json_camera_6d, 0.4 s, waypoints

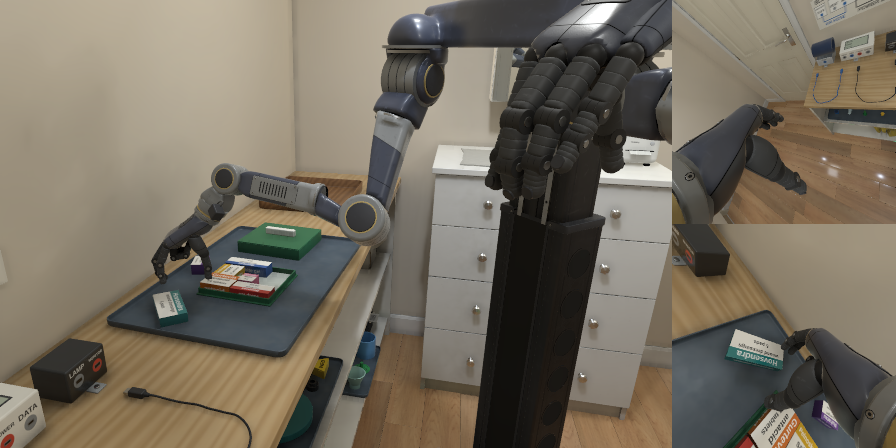R -329 112 1088, 0 94 34, -99 5 -14, 79, tips 15 -1 125, 24 94 125, 6 94 125, -10 41 65, -21 39 60. L 168 -43 369, 0 94 34, 88 -16 44, 96, tips 15 12 123, 21 -106 124, 4 -106 125, -13 -107 122, -28 -104 102. Base. Camera 542, 0 -94 -33
{"right": {"position": [-0.329, 0.112, 1.088], "rotation": [0.152, 0.332, -0.931, -0.988, 0.054, -0.142], "gripper": 0.079, "thumb": [0.015, -0.001, 0.125], "index": [0.024, 0.094, 0.125], "middle": [0.006, 0.094, 0.125], "ring": [-0.010, 0.041, 0.065], "little": [-0.021, 0.039, 0.060]}, "left": {"position": [0.168, -0.043, 0.369], "rotation": [-0.467, -0.299, 0.832, 0.884, -0.155, 0.441], "gripper": 0.096, "thumb": [0.015, 0.012, 0.123], "index": [0.021, -0.106, 0.124], "middle": [0.004, -0.106, 0.125], "ring": [-0.013, -0.107, 0.122], "little": [-0.028, -0.104, 0.102]}, "base": [0.000, 0.000, 0.000]}

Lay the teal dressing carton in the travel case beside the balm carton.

{"right": {"position": [-0.356, 0.137, 1.049], "rotation": [0.410, 0.304, -0.860, -0.912, 0.131, -0.388], "gripper": 0.079, "thumb": [0.015, -0.001, 0.125], "index": [0.024, 0.094, 0.125], "middle": [0.006, 0.094, 0.125], "ring": [-0.010, 0.040, 0.066], "little": [-0.021, 0.039, 0.060]}, "left": {"position": [0.168, -0.043, 0.369], "rotation": [-0.468, -0.298, 0.832, 0.884, -0.155, 0.441], "gripper": 0.096, "thumb": [0.015, 0.012, 0.123], "index": [0.021, -0.106, 0.124], "middle": [0.004, -0.106, 0.125], "ring": [-0.012, -0.107, 0.122], "little": [-0.028, -0.104, 0.102]}, "base": [0.000, 0.000, 0.000]}
